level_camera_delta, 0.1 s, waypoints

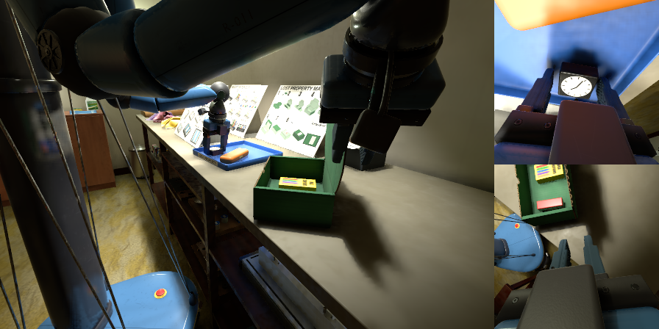R 136 82 304, 14 79 60, 97 0 -23, 24. L -129 249 940, -13 98 16, -76 0 -65, 68. Base. Camera 272, 0 32 95, 100 0 0

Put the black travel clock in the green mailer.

R500500500 L500500500499500500500 B501500500
